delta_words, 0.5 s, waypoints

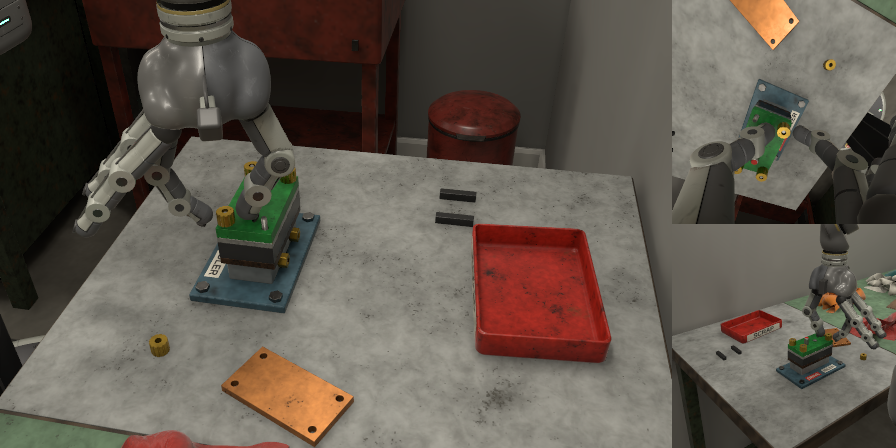R -121 406 575, 0 100 0, -99 0 -14, 22, tips 0 -24 176, 30 125 156, 0 22 178, -30 124 158. Base. Camera 512, -2 60 80, 100 3 0

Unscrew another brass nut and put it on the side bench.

R right 1 cw 24 close 22t500509498i500495504m500489497r500498502 B500500500
